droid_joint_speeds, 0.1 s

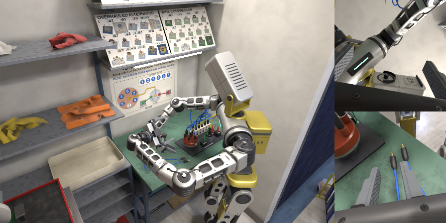R joints 80 17 -122 60 129 -103 29, 355 -166 90, -81 -10 -58, -13 99 1, 32. L joints 83 33 -76 77 -15 92 -130, 388 38 412, -69 -71 -13, 41 -53 74, 110. Torso joints 476. Base. Camera 342 911 1043, 4 -86 -52, -100 -5 -1

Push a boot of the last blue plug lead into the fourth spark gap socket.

[0.00, -0.02, -0.01, 0.03, -0.02, 0.03, 0.06, 0.71, 0.00, 0.01, 0.00, 0.00, 0.00, 0.00, 0.00, 0.00, -0.001, 0.000, 0.000, 0.00]
